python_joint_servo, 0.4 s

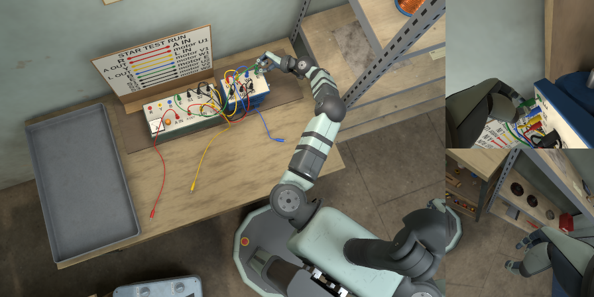R joints 118 65 54 127 58 5 -62, 383 -258 971, -28 -16 -94, 81 49 -33, 17, tips 13 18 104, 13 60 105, 5 36 63, -8 34 56. L joints 102 7 -22 62 50 -30 -5, 474 569 1007, -67 46 -58, -56 -83 -1, 1, tips 13 -30 104, 13 -50 105, 6 -37 53, -9 -36 47. Torso joints 812. Base. Camera -114 304 2268, 19 14 -97, 59 -81 0
right.servo_j([2.057, 1.129, 0.936, 2.223, 1.019, 0.096, -1.089])
right.gripper.move(0.017)
right.move_thumb(0.013, 0.018, 0.104)
right.move_index(0.013, 0.060, 0.105)
right.move_middle(0.005, 0.036, 0.063)
right.move_ring(-0.008, 0.034, 0.056)
left.servo_j([1.773, 0.121, -0.390, 1.090, 0.876, -0.516, -0.086])
left.gripper.move(0.001)
left.move_thumb(0.013, -0.030, 0.104)
left.move_index(0.013, -0.050, 0.105)
left.move_middle(0.006, -0.037, 0.053)
left.move_ring(-0.009, -0.036, 0.047)
torso.move(0.812)
base.move(0.000, 0.000, 0.000)

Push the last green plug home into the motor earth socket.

right.servo_j([2.056, 1.128, 0.937, 2.222, 1.019, 0.095, -1.088])
right.move_index(0.012, 0.060, 0.105)
right.move_middle(0.006, 0.036, 0.063)
right.move_ring(-0.008, 0.033, 0.056)
left.servo_j([1.766, 0.118, -0.390, 1.081, 0.877, -0.523, -0.086])
left.gripper.move(0.000)
left.move_thumb(0.015, -0.047, 0.097)
left.move_index(0.016, -0.034, 0.098)
left.move_middle(0.006, -0.038, 0.053)
